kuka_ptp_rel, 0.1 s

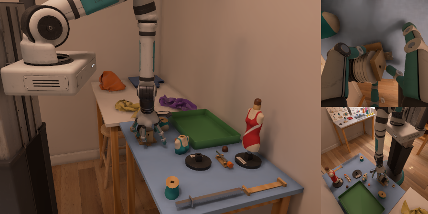R joints -33 60 120 -53 -19 -130, 372 281 49, 2 33 -94, -81 -55 -21, 66, tips 0 -42 147, 89 -29 145, 21 29 145, -25 36 147, -94 -31 143. Torso joints 833. Base. Camera 370 -829 615, 5 93 -36, 100 -4 2

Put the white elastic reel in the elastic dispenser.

GRIP(68.9)
SET_thumb({thumb_x 0.0, thumb_y -1.3, thumb_z 0.3})
SET_middle({middle_x 0.7, middle_y 1.6, middle_z -0.1})
SET_ring({ring_x -1.4, ring_y 0.5, ring_z 0.3})
